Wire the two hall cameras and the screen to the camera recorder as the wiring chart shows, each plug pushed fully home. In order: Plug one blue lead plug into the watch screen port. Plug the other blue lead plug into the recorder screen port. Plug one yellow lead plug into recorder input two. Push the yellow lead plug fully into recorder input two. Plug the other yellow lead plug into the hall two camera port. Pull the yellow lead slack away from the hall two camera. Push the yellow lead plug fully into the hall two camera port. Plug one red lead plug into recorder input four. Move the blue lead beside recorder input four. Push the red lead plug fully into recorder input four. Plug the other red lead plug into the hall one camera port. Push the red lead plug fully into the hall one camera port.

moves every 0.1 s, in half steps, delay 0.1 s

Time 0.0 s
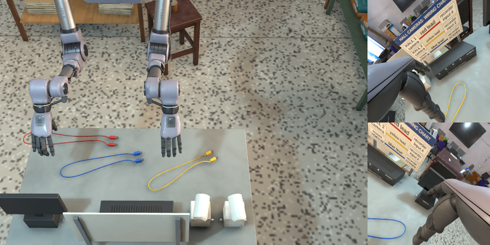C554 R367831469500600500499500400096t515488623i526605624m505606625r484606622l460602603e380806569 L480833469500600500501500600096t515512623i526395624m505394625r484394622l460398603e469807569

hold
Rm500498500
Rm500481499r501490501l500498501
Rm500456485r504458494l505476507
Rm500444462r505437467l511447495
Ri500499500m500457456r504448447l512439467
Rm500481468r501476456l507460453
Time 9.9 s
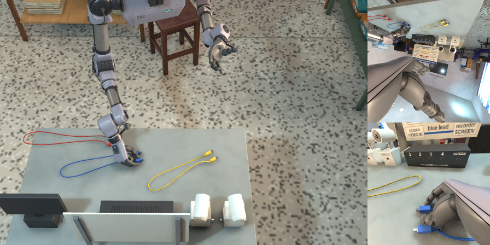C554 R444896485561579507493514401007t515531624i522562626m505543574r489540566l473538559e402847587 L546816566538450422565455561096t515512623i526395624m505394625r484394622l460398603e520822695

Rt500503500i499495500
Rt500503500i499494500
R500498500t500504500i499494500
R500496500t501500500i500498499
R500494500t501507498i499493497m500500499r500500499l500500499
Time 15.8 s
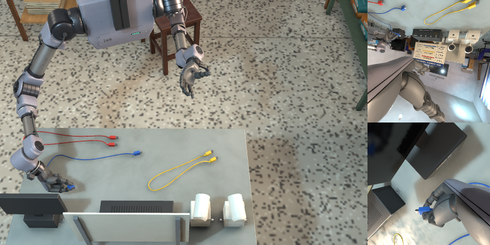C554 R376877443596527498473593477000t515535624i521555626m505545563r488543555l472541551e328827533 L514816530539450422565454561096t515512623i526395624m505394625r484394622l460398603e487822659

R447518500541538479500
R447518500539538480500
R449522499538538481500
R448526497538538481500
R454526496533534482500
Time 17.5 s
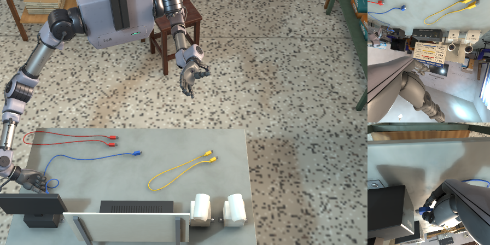C554 R351888440584512447517588545000t514535624i521555626m505545563r488543555l472541551e325821526 L514816530539450422564455561096t515512623i526395624m505394625r484394622l460398603e487822659

R503500494491508505500
R504500495490508506500
R503500494489508504500
R501500493
R501500493497502502500
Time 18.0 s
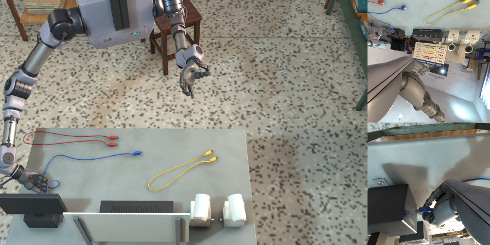C554 R351888438580510441516591537000t514535624i521555626m505545563r488543555l472541551e323821530 L514816530539450422564455561096t515512623i526395624m505394625r484394622l460398603e487822659

R500500491
R500500491
R500500491
R501498490
R500496488
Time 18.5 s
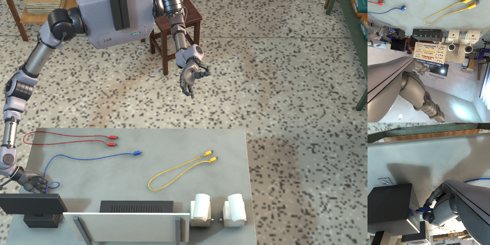C554 R351888436580510441515592537000t514535624i521555626m505545563r488543555l472541551e324822529 L514816530539450422564454561096t515512623i526395624m505394625r484394622l460398603e487822659

R500496488t506516494
hold
hold
R501496490503500498500t506519493i498479490
R501494490506500499500t507527488i498471484r500500501
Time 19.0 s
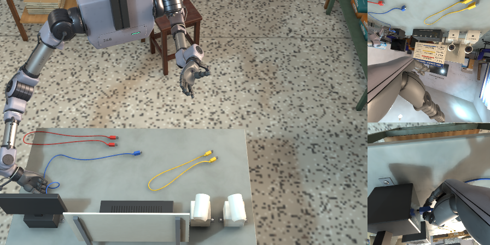C554 R351888435580511441515591537000t514536623i521556626m505545563r488543555l472541551e324822527 L514816530539450422564454561096t515512623i526395624m505394625r484394622l460398603e487822659

R501492486509502500500t507528487i498470483
R502490483512502500500t508529487
R502490478512500500500i498469482
R501490477509500500500
R502488474506500499500
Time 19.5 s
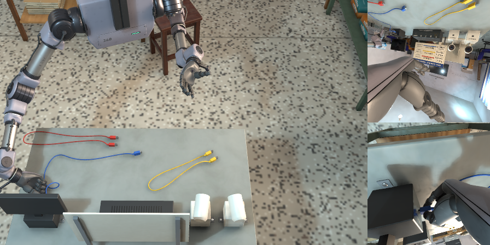C554 R351888434580516442516587547000t513538623i521556626m505545563r488543556l472541551e326822524 L514816531539451422564454561096t515512623i526395624m505394625r484394622l460398603e487822659

R503488473504500500500t510526488r500500499
hold
hold
Rt510524489
hold
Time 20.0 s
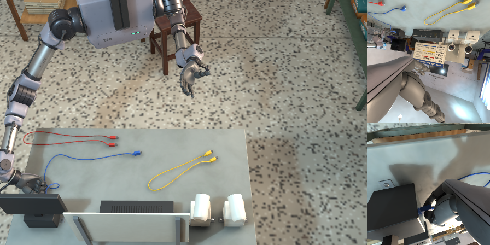C554 R351887433580519443516585550000t513539622i521557626m505545563r488543555l472541551e329821520 L514816531539451422564454561096t515512623i526395624m505394625r484394622l460398603e487822659

Rt508518493i498474488
R501492486t502506498i499491497
R501496490t500499500i500501500
R502498495
R501502502t501498500
R501504506i500499499
R501502511496502500500t500497500i500501499
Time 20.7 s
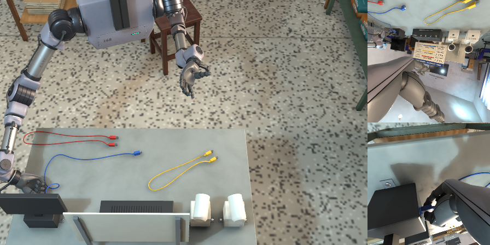C554 R351887432580518443516586549000t512538622i522560627m505545563r488543555l472541551e328821521 L514816530539450422564455561096t515512623i526395624m505394625r484394622l460398603e487822659

R502502515492502502500t501492501i500507499m500499503r500499503l500499502
R500502521490502503500t502486501i501511499m500500506r500499505l501498505
R500500525489502501500t503490502i501508500m500500506r500499505l501498506
R499498528489502501500t502495501i500503500m500500506r500499506l500498505
R493496529492500502500i500499500m500499505r500499505l500499504
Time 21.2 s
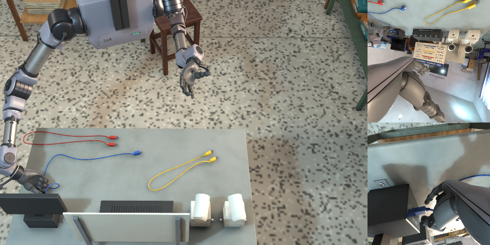C554 R351888437579515440515589542017t514525624i522569625m505544569r488541560l473538556e323821529 L514816530539450422565455561096t515512623i526395624m505394625r484394622l460398603e487822659

R486496528494500501500t500501500m500499504r500499505
R472496524i500499500
R463496523
R455488523m500500501
R453476526
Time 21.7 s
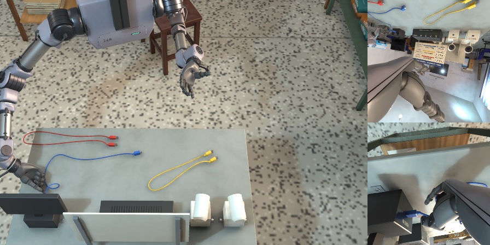C554 R345886444578513439515591539015t515525624i522568625m505543574r489540566l473538559e315816536 L514816530539450422565454561096t515512623i526395624m505394625r484394622l460398603e487822659

R456452532
R467436535498496501500
R501452531488482511500
R535482531475468521500
R557502532463458525500
